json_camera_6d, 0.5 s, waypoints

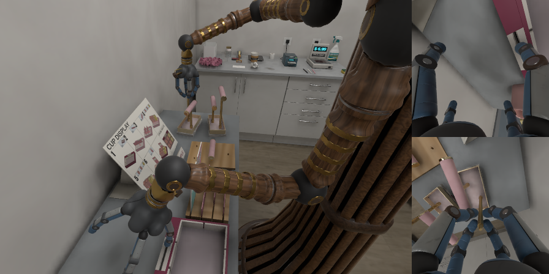R -106 -252 1275, -1 83 56, -25 -55 80, 21, tips 0 -21 179, 21 0 179, 0 20 179, -20 0 179. L -214 290 635, -49 73 48, 87 35 35, 195, tips 0 110 179, 110 0 179, 0 -110 179, -110 0 179. Base. Camera 719, 2 -83 -56
{"right": {"position": [-0.106, -0.252, 1.275], "rotation": [-0.969, 0.127, -0.212, -0.246, -0.546, 0.801], "gripper": 0.021, "thumb": [0.000, -0.021, 0.179], "index": [0.021, 0.000, 0.179], "middle": [0.000, 0.020, 0.179], "ring": [-0.020, 0.000, 0.179]}, "left": {"position": [-0.214, 0.290, 0.635], "rotation": [-0.093, -0.587, 0.805, 0.869, 0.347, 0.353], "gripper": 0.195, "thumb": [0.000, 0.110, 0.179], "index": [0.110, 0.000, 0.179], "middle": [0.000, -0.110, 0.179], "ring": [-0.110, 0.000, 0.179]}, "base": [0.000, 0.000, 0.000]}

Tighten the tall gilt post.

{"right": {"position": [-0.106, -0.252, 1.274], "rotation": [-0.348, 0.522, -0.779, -0.938, -0.204, 0.282], "gripper": 0.022, "thumb": [0.000, -0.021, 0.179], "index": [0.022, 0.000, 0.179], "middle": [0.000, 0.020, 0.179], "ring": [-0.021, 0.000, 0.180]}, "left": {"position": [-0.214, 0.291, 0.635], "rotation": [-0.093, -0.587, 0.805, 0.871, 0.343, 0.350], "gripper": 0.195, "thumb": [0.000, 0.110, 0.179], "index": [0.110, 0.000, 0.179], "middle": [0.000, -0.110, 0.179], "ring": [-0.110, 0.000, 0.179]}, "base": [0.000, 0.000, 0.000]}
